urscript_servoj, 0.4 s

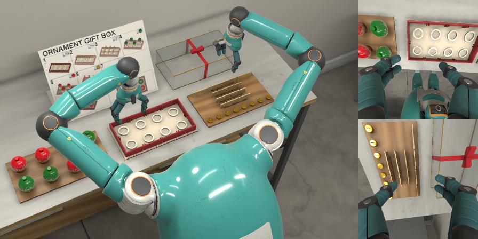R joints 141 93 -98 98 109 -91 33, 519 -360 169, 9 1 -100, 100 0 9, 78, tips 0 -53 145, 12 42 146, -12 42 146. L joints 130 63 -69 112 -67 99 -9, 427 104 177, 0 1 -100, 0 -100 -1, 79, tips 0 53 146, 12 -44 147, -12 -44 147. Torso joints 361. Base. Camera -585 524 1543, 53 -33 -79, -47 -88 5
servoj([2.4583, 1.6190, -1.7104, 1.7030, 1.8940, -1.5855, 0.5704]) # right
rq_move(97) # right
set_thumb([0.000, -0.053, 0.145]) # right
set_index([0.012, 0.042, 0.146]) # right
set_middle([-0.012, 0.042, 0.146]) # right
servoj([2.2702, 1.1019, -1.1992, 1.9580, -1.1617, 1.7331, -0.1525]) # left
rq_move(94) # left
set_thumb([0.000, 0.053, 0.146]) # left
set_index([0.012, -0.044, 0.147]) # left
set_middle([-0.012, -0.044, 0.147]) # left
set_torso([0.361])
set_base([0.000, 0.000, 0.0000])

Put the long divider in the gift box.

servoj([2.4147, 1.6334, -1.7171, 1.7448, 1.8690, -1.5254, 0.5838]) # right
rq_move(158) # right
set_thumb([0.000, -0.038, 0.146]) # right
set_index([0.012, 0.024, 0.147]) # right
set_middle([-0.012, 0.024, 0.147]) # right
servoj([2.2170, 1.2013, -1.1902, 2.0367, -1.1784, 1.7243, -0.1894]) # left
rq_move(154) # left
set_thumb([0.000, 0.039, 0.146]) # left
set_index([0.012, -0.025, 0.147]) # left
set_middle([-0.012, -0.025, 0.147]) # left
